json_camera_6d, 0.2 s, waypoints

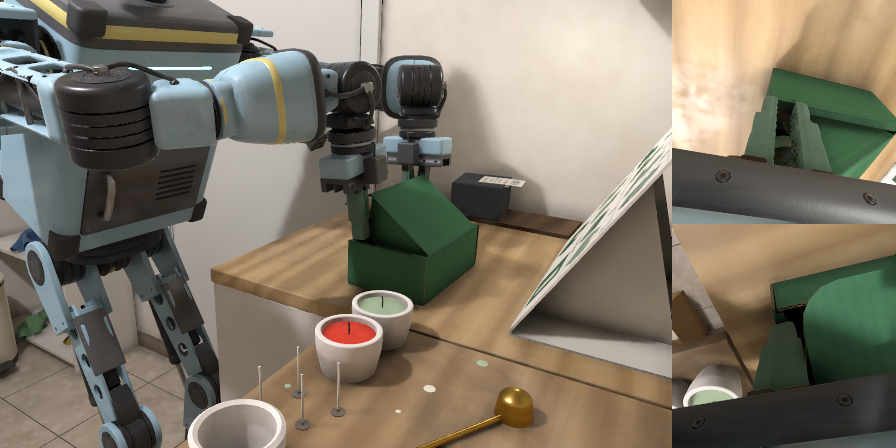R 37 9 781, 10 94 32, 56 -32 77, 0. L 141 -33 934, 0 98 21, 83 12 -54, 14. Base. Camera 1185, 1 -95 -30
{"right": {"position": [0.037, 0.009, 0.781], "rotation": [-0.824, -0.102, 0.557, 0.558, -0.317, 0.767], "gripper": 0.000}, "left": {"position": [0.141, -0.033, 0.934], "rotation": [0.552, -0.173, 0.816, 0.834, 0.120, -0.538], "gripper": 0.014}, "base": [0.000, 0.000, 0.000]}

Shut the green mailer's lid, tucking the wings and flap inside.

{"right": {"position": [0.034, 0.006, 0.775], "rotation": [-0.812, -0.108, 0.573, 0.570, -0.353, 0.741], "gripper": 0.000}, "left": {"position": [0.144, -0.026, 0.936], "rotation": [0.573, -0.168, 0.802, 0.819, 0.126, -0.559], "gripper": 0.014}, "base": [0.000, 0.000, 0.000]}
